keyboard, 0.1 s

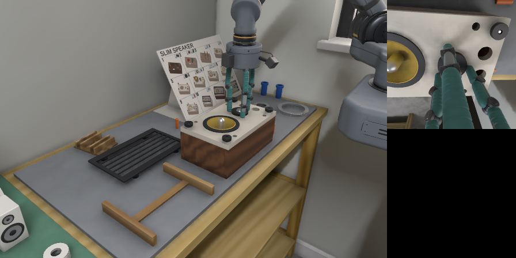R 144 391 879, 1 100 0, -12 0 99, 51. Base. Camera 524, 0 47 89, 100 0 0

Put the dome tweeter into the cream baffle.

> z10
